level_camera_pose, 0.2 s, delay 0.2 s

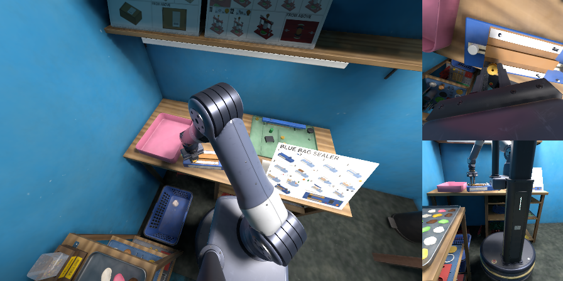R -96 732 362, 0 100 0, 91 0 42, 23. Base. Head 14 56. Camera 1605, 0 83 56, 100 0 0
R476683340500600500591500542023 B500500500 E500500

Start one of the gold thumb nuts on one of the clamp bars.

R476684340500600500591500541000
